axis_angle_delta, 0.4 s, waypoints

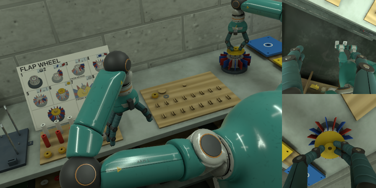R 531 -468 124, 0 -2 -100, 83 56 -1, 22, tips 0 -19 145, 12 19 146, -12 20 146. L 311 319 208, 0 0 -100, 0 -100 0, 126, tips 0 75 145, 12 -74 147, -12 -74 147. Base. Camera -270 594 777, 71 -41 -57, -57 -81 -13

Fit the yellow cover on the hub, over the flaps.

right position: 0.0 -0.1 -2.0; rotation: -0.84 0.15 -0.51 0.1; gripper: 0.7; thumb: 0.0 1.4 -0.5; index: 0.0 -1.2 -0.4; middle: 0.0 -1.1 -0.4
left position: 0.1 0.0 0.1
base: 0.0 0.0 0.0
